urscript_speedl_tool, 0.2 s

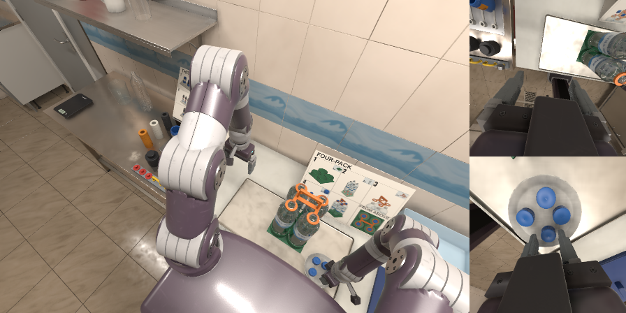R 386 1017 119, -1 100 0, 87 1 49, 42. L 17 681 462, 1 100 1, 83 0 -56, 94. Base. Camera 1059, 0 81 59, 100 0 0

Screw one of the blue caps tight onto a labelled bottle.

speedl(in_tool([-0.001, 0.004, 0.061, -0.02, -0.03, 0.00]), a=5) # right
rq_move(250) # right
speedl(in_tool([0.000, 0.000, 0.000, 0.00, 0.00, 0.00]), a=5) # left
rq_move(0) # left
set_base([0.000, 0.000, 0.00])
